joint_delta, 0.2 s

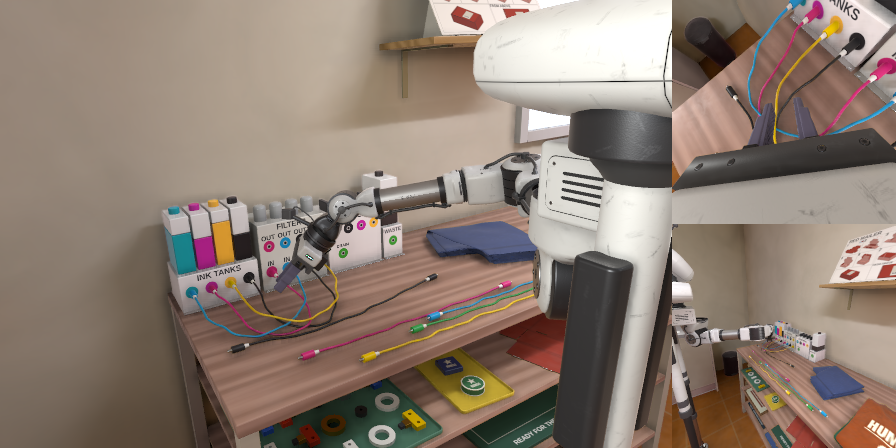R joints 45 96 -98 99 -77 39 -12, 832 165 93, 33 58 -74, 87 -49 0, 27. Torso joints 619. Base. Camera -80 507 532, 84 -45 -31, -49 -87 -6

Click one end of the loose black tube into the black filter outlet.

R479467524487547550385500 B500500500
